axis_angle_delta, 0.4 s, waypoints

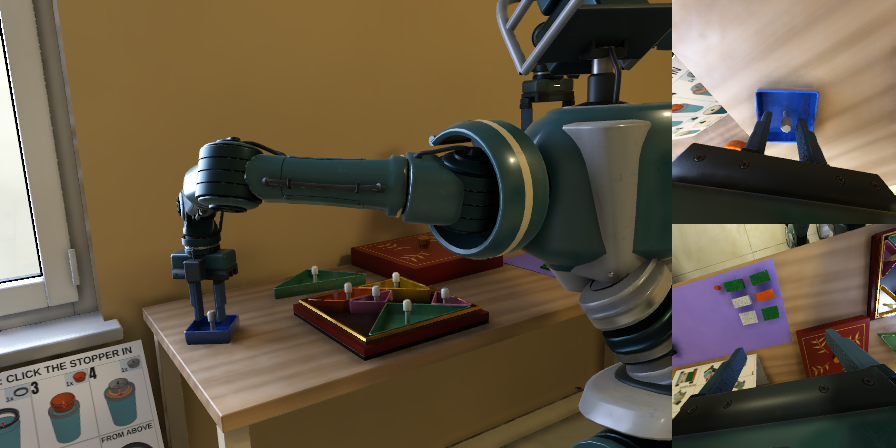R 382 -291 320, 0 0 -100, 0 100 0, 110. L 500 467 44, 0 0 -100, -70 -72 0, 34. Base. Camera -519 725 404, 87 -46 -20, -48 -88 -6

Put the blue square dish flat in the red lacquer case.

right position: 0.0 0.0 0.1
left position: -0.1 0.0 -0.3; rotation: -0.14 -0.23 -0.96 0.1; gripper: 0.0
base: 0.0 0.0 0.0
